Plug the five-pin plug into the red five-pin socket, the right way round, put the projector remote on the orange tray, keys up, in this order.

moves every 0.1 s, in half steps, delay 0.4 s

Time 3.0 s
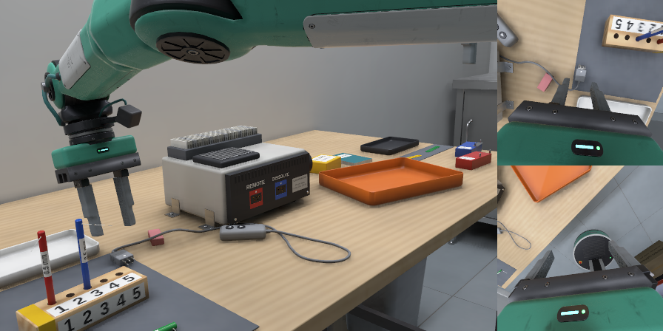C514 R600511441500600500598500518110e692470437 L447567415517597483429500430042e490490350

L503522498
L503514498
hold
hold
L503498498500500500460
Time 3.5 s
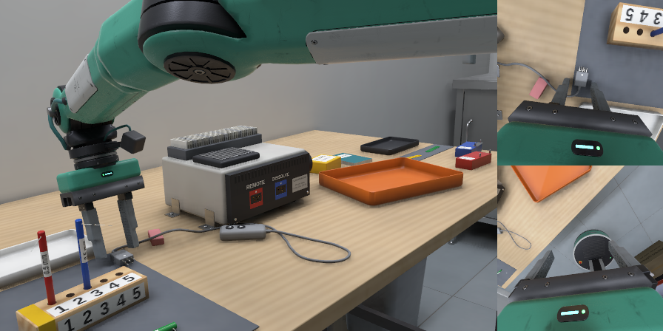C514 R600511441500600500598500518110e692470437 L447576415516597482428500431042e491495352

L503498498500500500460
L503498498500500500460
hold
hold
hold
L504468499501496502500
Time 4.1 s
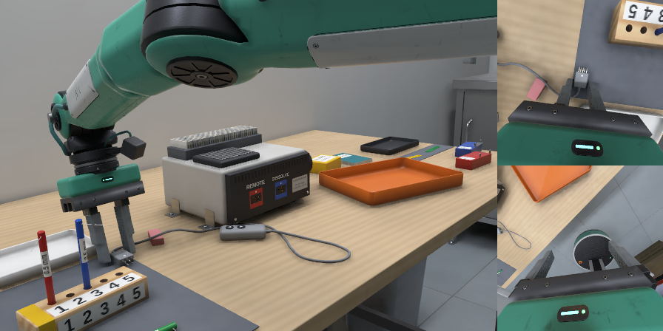C514 R600511441500600500598500518110e692470437 L447577415516597482428499431023e491495352

L506436498501490502500
Re494502499 L518404497500474500500e490456473
L537390493499458498500e489454457
L566404492500442500500e484462433
L588432489500428500500
L601454489499420498500
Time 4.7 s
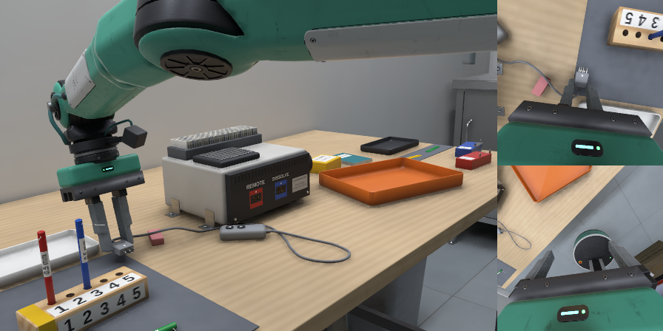C514 R600512442500600499598500518110e692470437 L447569415516597484432499427023e489489347

L603466490498418497500
L605472491500418497500
L603474493500420497500
L595478496499420498500
L589486500499420498500
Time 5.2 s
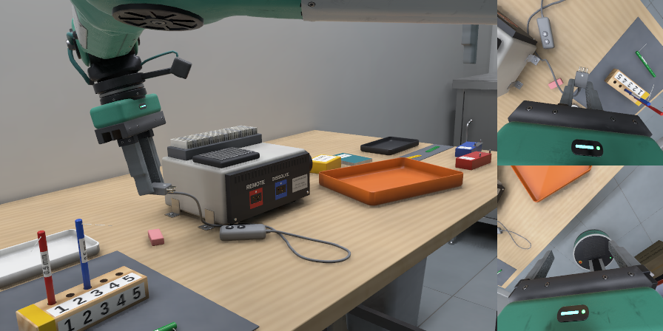C514 R600511441500600500598500518110e692470437 L467549413522597496487499401023e485485325

L580494509500418497500
L574502514500418497500
L563508519500420500500e501494509
L555514525500420500500e501488522
L544522535500420500500e500484537
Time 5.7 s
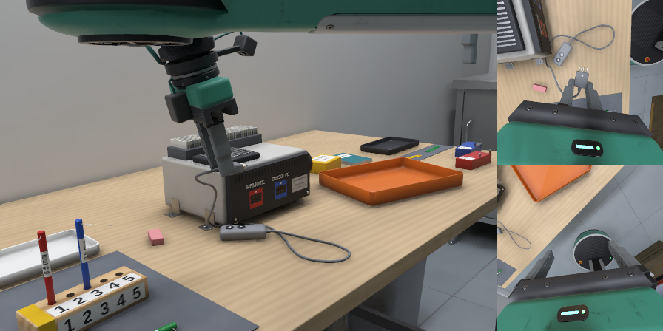C514 R600511441500600500598500518110e692470437 L492544413519597513557500418023e485488312

L536532540500420500500e500486552
L528540546502420499500e503482566
L521546549502418499500
L515548551500420500500
L515548548500424500500
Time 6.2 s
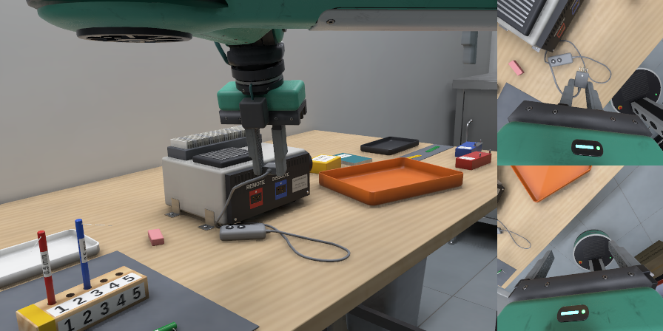C514 R600511441500600500598500518110e692470437 L506549421505597523598500479023e485486319

L516540543503434500500
L512530533503446500500e517494569
L508520521500462500500
L505512514500476500500
L505506504500488500500
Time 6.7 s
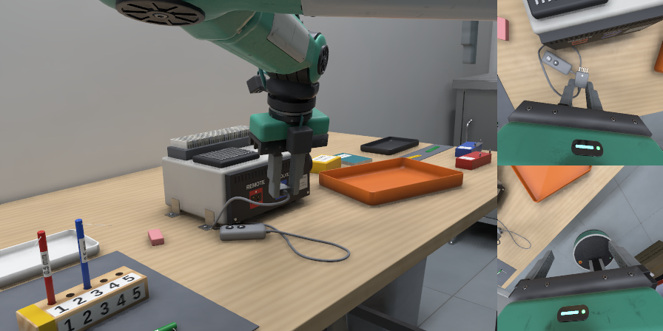C514 R600512441500600500598500518110e692470437 L511562434489597521587499549023e488483339

L503498500
hold
hold
hold
hold
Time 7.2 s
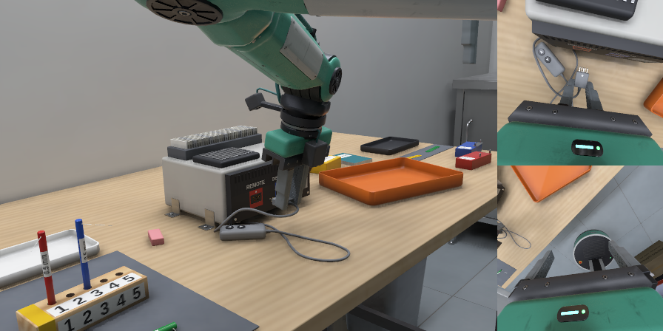C514 R600511441500600500598500518110e692470437 L512567439484597518572499569023e490482347

hold
L502494496
hold
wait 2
L488500504
L474500509501500502500
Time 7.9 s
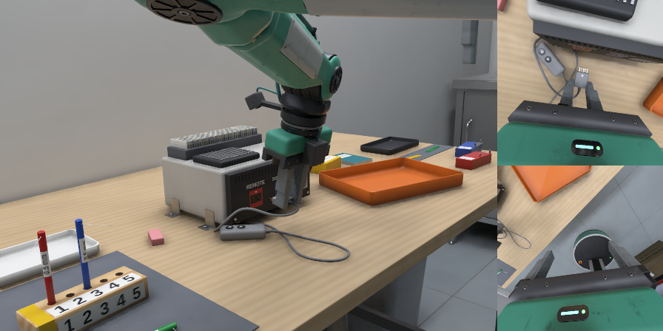C514 R600511441500600500598500518110e692470437 L512566439484597518572499569023e489482346

L474500511
L482498513
L493498507
hold
hold
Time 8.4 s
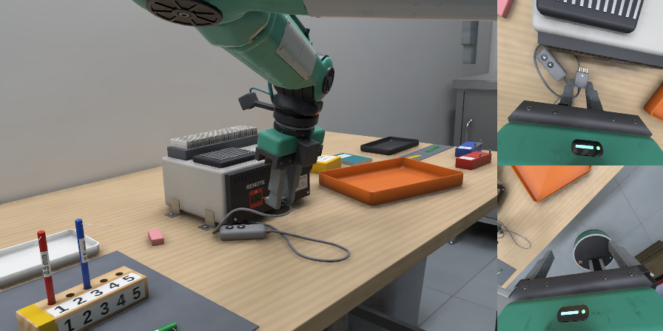C514 R600511441500600500598500518110e692470437 L508567440484597518572499569023e489483346

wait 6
L500498500
L498498504501498502500
L498500504
L498498504
L500498503
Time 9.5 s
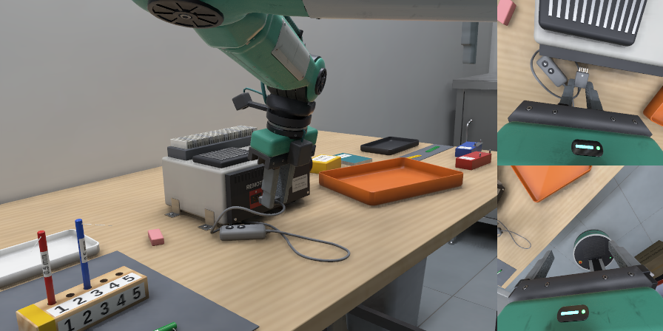C514 R600511441500600500598500518110e692470437 L507567441484597518572499569023e490483347

L500500503
L498500501
L498498501
L498496504
L496496505501500502500
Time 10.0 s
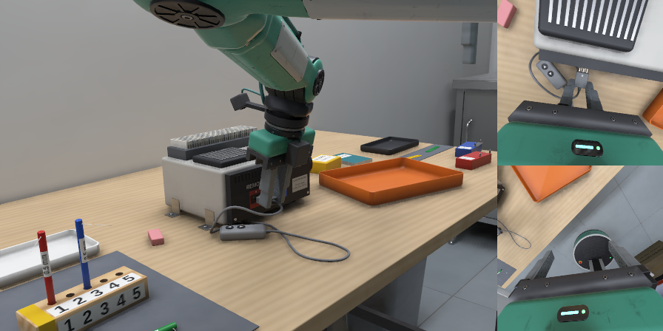C514 R600511441500600500598500518110e692470437 L506567443483597518571499570023e490483348

L494496509
L493496510504500502500
L489496513
L488496514
L486496515
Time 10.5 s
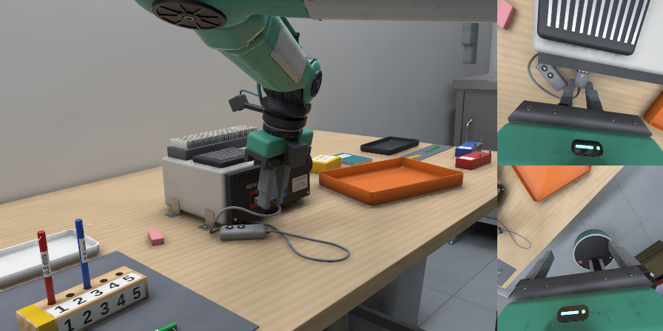C514 R600511441500600500598500518110e692470437 L505568443483597518571500570023e490483349

hold
hold
L498496504
L502496499
L503496498
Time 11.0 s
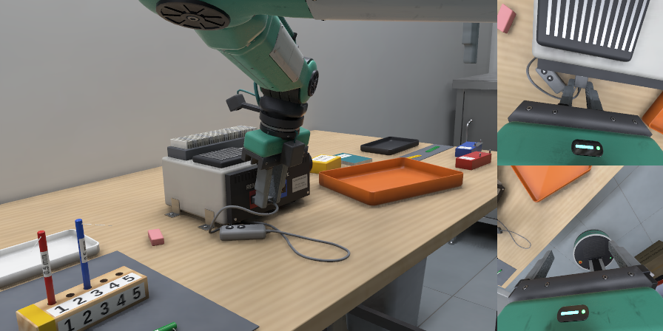C514 R600511441500600500598500518110e692470437 L504568445483597518571500570023e491484350

L505496497
L505496497
hold
hold
hold
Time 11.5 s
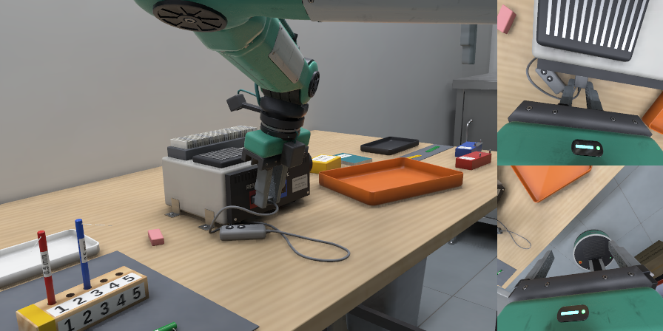C514 R600512442500600499598500518110e692470437 L504568445482597519571500570023e490484349

L503496498
L502496499500500500510
L502496499501500502508
Le503496508
hold
hold
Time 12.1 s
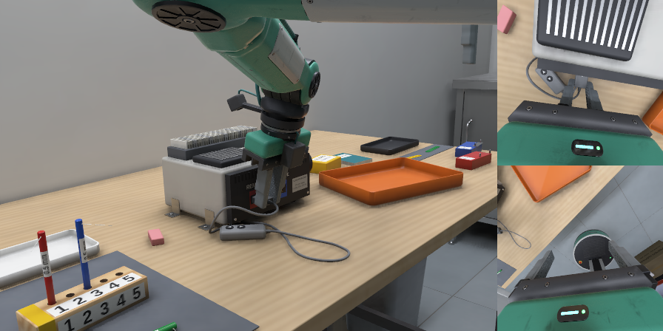C514 R600511441500600500598500518110e692470437 L504568445482596519571500570033e490484349

hold
L504486495
L505476494500498500500
L504468492502486499500
L502468489504474499500
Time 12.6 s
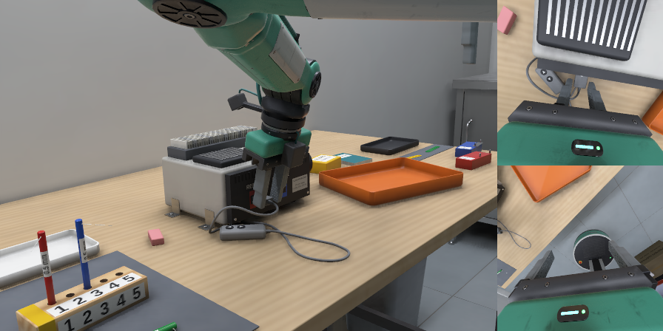C514 R600511441500600500598500518110e692470437 L504568445481596520571500570031e490483349

L490474480504466499500
L479484471504462499482
L471498469504462499500e496498484
L469510471504462499500
L476522480506462501500
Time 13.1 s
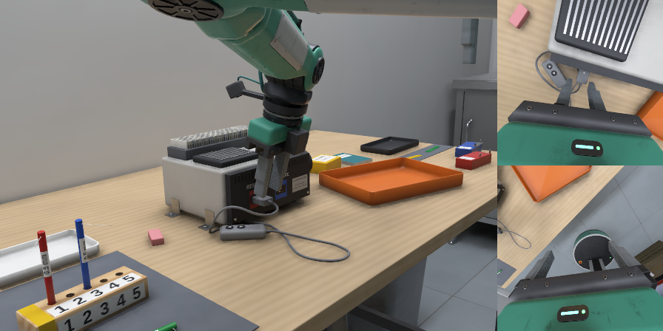C514 R600511441500600500598500518110e692470437 L503561442479596519559497581031e489482346

L486534488506462501500
L495538493504462499500
L499534496504462499500
L503520493504462499500
L502506486504464499500
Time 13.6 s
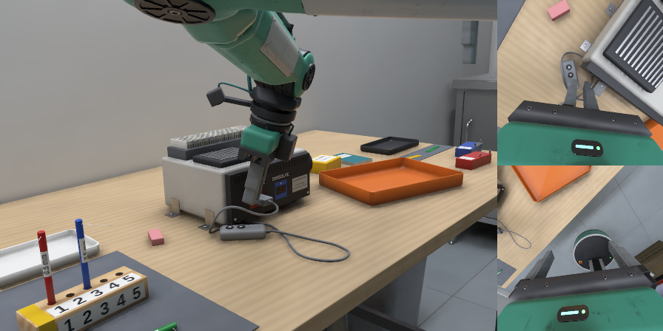C514 R600511441500600500598500518110e692470437 L497565436473595515527493596013e488483342

L502498479504478499500
L504496475503492500531e497496490
L504496482
hold
hold
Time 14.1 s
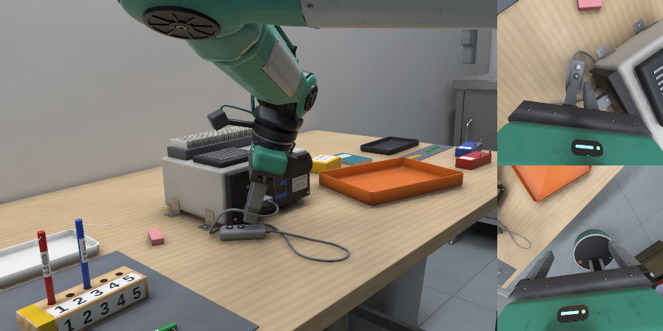C514 R600511441500600500598500518110e692470437 L496571433471595510496489599013e489485344

hold
hold
hold
L502510499498502501500
L500522500
L500524500497502500500
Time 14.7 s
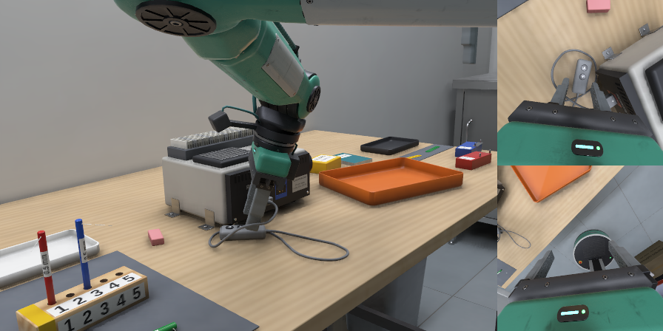C514 R600511441500600500598500518110e692470437 L496571431470595510496488599044e488484342

L500516500
L502508499500502500500
hold
hold
L502496499500500500460
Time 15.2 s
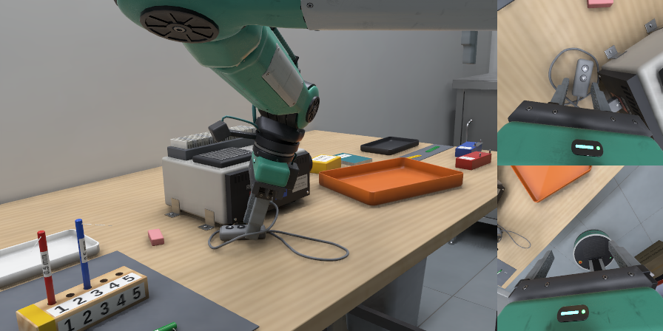C514 R600511441500600500598500518110e692470437 L496576432471595508497490599044e489486345

L502498499500500500460
L502498499500500500467
hold
hold
hold
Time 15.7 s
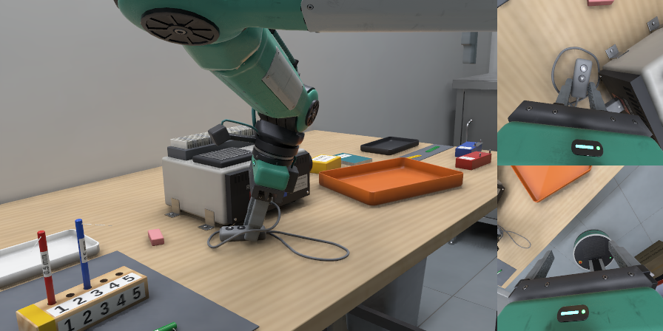C514 R600511441500600500598500518110e692470437 L496576432471595509498490599032e489486344

L502472496
L503444493
L506426491500502500500
L510424490498504501500e499478488
L518422484494510502500
L526424481491514501500
L524440483493512500500
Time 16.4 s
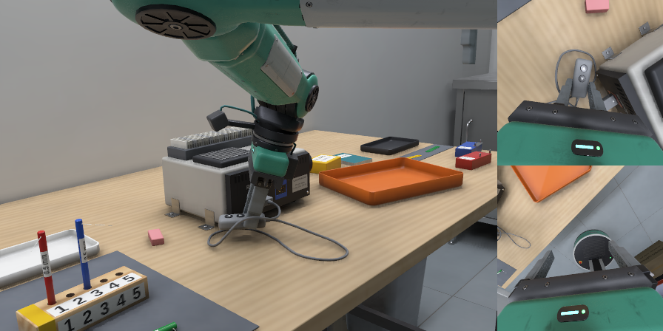C514 R600511441500600500598500518110e692470437 L496567431471595509498490599032e488484341

L519460489496510501500
L511480495
L503492498
L502496499
hold
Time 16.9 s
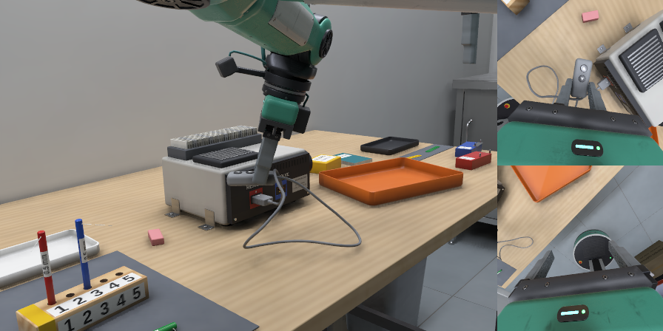C514 R600511441500600500598500518110e692470437 L501550427471595507508495600032e487480337

hold
hold
hold
hold
hold
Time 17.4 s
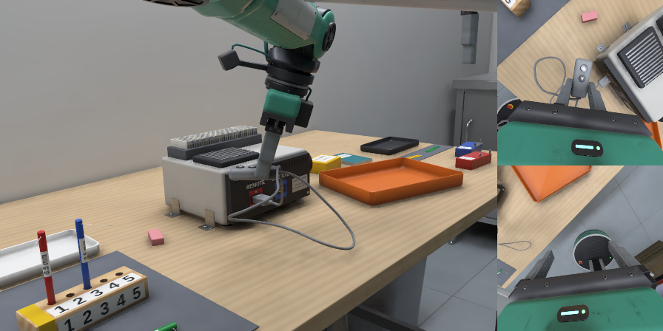C514 R600511441500600500598500518110e692470437 L502550427471595507509495599032e487480337

hold
hold
hold
hold
hold
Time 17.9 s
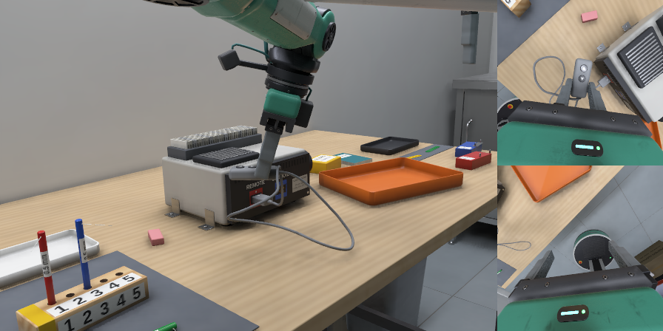C514 R600511441500600500598500518110e692470437 L502550427471595507509495599032e487480337

hold
hold
hold
hold
hold
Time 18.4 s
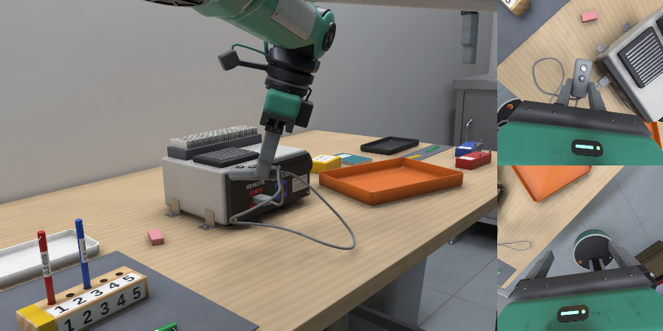C514 R600511441500600500598500518110e692470437 L502550427471595507509495599032e487480337

L515496504500518500500
L531496509502540499500
L547494513502560499500e499494496
L558494515502572499500
L566494519502580499500
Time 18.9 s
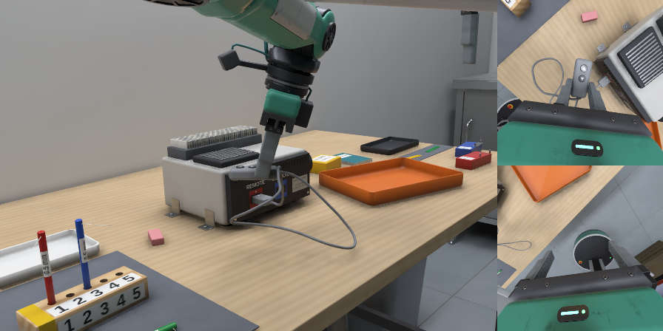C514 R600511441500600500598500518110e692470437 L503550428471595509514495599032e487480337

L568496523503582498500
L573498534502582496500e506498525
L580500546500580497500e512490548
L587502563502578499500e520484569
L589506576502572499500
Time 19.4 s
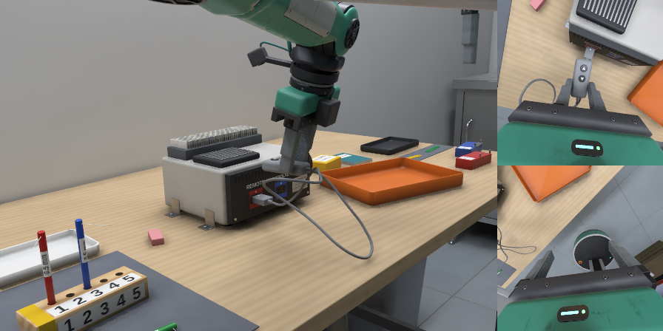C514 R600511441500600500598500518110e692470437 L517549433484595525572493569032e487480336

L585506584500564497500
L582508587500554497500
L579508589500546497500
L576510593502542499500e559506603
L575510594502540499500
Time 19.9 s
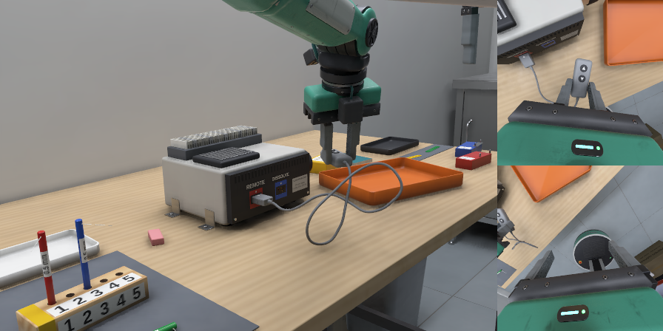C514 R600511441500600500598500518110e692470437 L539551451506596529599492508032e493477355

L574510592502538499500
L572518591502536499500
L569526586502532499500
L558540567502522499500e574540572
L543550546500512500500
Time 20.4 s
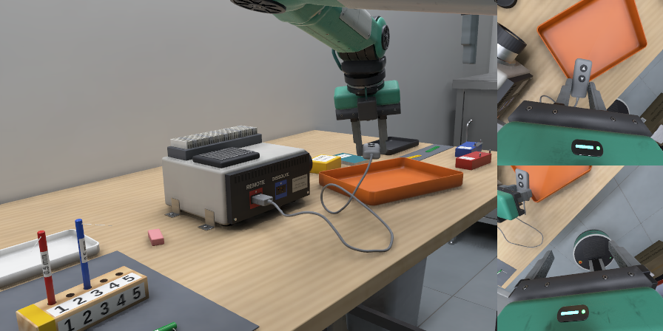C514 R600511441500600500598500518110e692470437 L559554476518595524594490469032e509481381

L526544526501504502500
L517530513
L508512504
L503502500
hold
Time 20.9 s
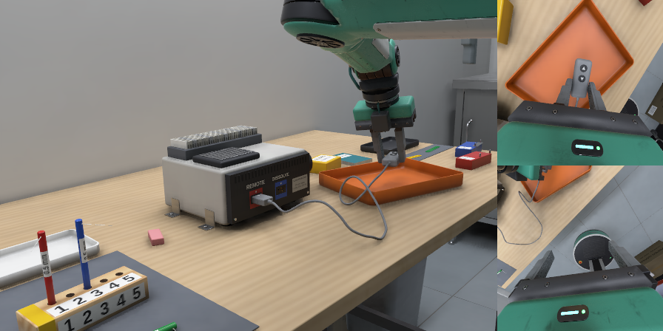C514 R600511442500600500598500518110e692470437 L573565492523595520587489452032e525490397

hold
L500514497
L500532497
L500538497
L502530499
L503514498
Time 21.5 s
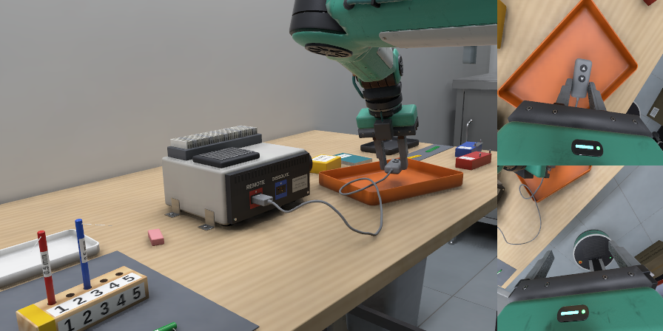C514 R600511441500600500598500518110e692470437 L573568493523595521587490452032e526492398

hold
hold
hold
L502500499500500500515
hold
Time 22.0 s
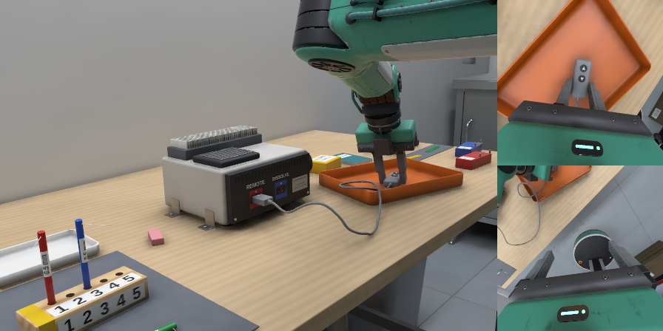C514 R600511441500600500598500518110e691470437 L573575493523595521587490452032e527496398

hold
hold
L503490498
L502466496e502480503
L499438496
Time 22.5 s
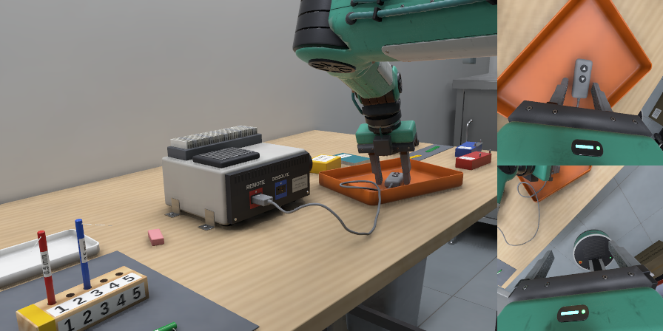C514 R600511441500600500598500518110e691470437 L573575493523595521587490452047e527496398

L495414489
L486406480500500500523
L475410471e470454472
L470424465
L476444470
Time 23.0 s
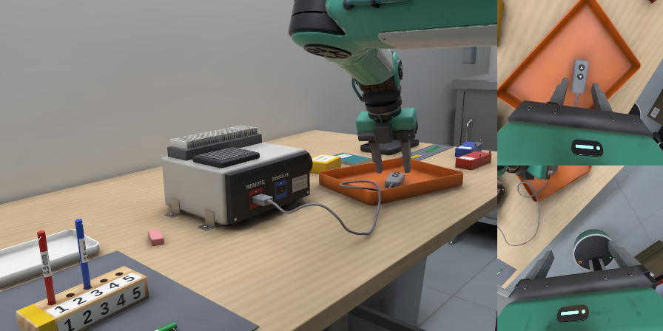C514 R600511441500600500598500518110e692470437 L573564492523595521587490452047e525489397

L486464480
L493484490
hold
L502498499
hold
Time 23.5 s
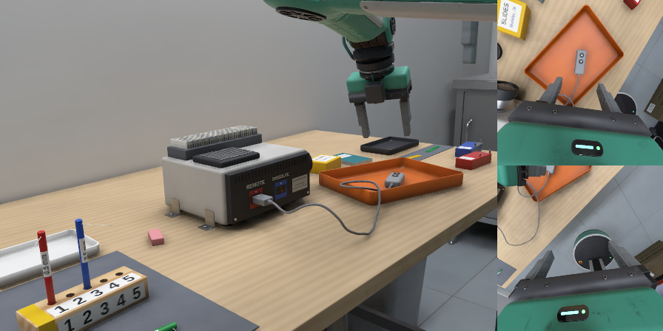C514 R600511441500600500598500518110e691470437 L566547485523595521587490452070e517480389

hold
hold
hold
hold
hold
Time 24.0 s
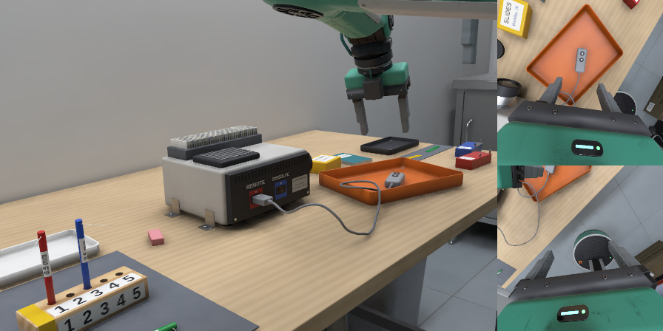C514 R600511441500600500598500518110e692470437 L566546485523595521587489452070e516480389

hold
hold
hold
hold
hold
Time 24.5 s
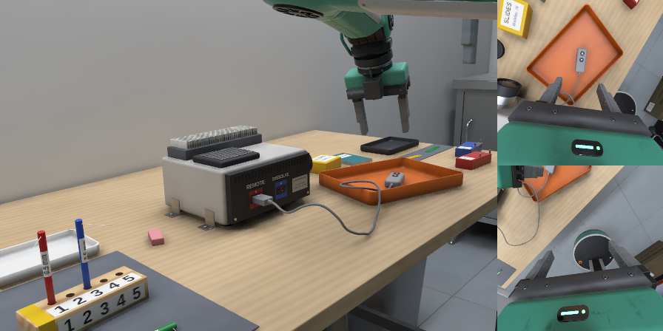C514 R600511441500600500598500518110e691470437 L566546485523595521587489452070e516480389

done
